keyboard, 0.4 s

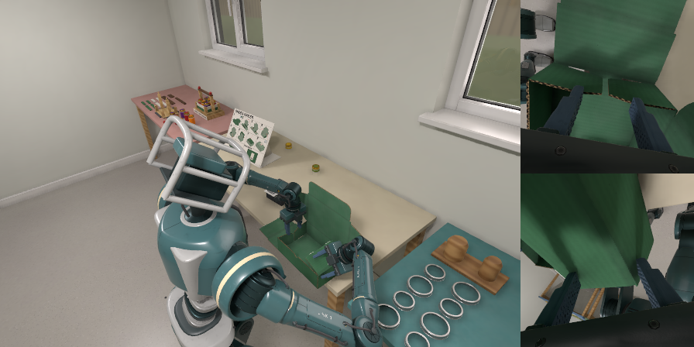R 155 935 750, -60 75 28, 28 53 -80, 68. L 73 943 969, 1 100 1, 82 -1 57, 56. Base. Camera 1829, -5 55 83, 100 8 0

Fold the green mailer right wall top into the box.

R> a2 f16 w4 k13 q7 l9 x12
